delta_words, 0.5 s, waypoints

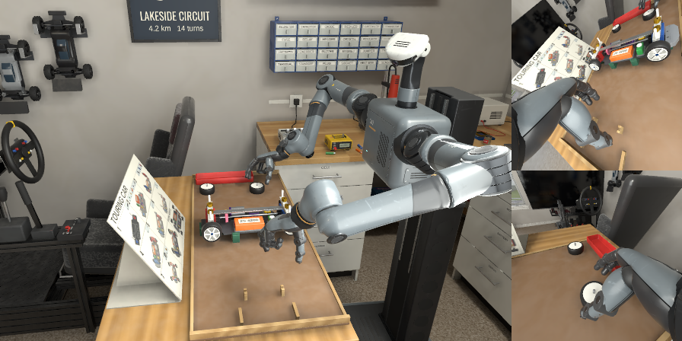R 12 671 1406, -33 82 -46, -80 1 60, 78, tips 17 -1 124, 28 93 125, 6 94 124, -13 40 66. L 75 591 805, 0 100 0, 80 0 -60, 73, tips 17 -2 123, 28 -91 125, 6 -92 124, -13 -40 66. Base. Camera 737, 0 41 91, 100 -1 0

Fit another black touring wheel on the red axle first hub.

R left 1 down 36 near 1 tipleft 1 close 1t500500500i500499500m500499500r500500500 L right 0 open 1t500501500i500499500m500499500r500500500 B500500500
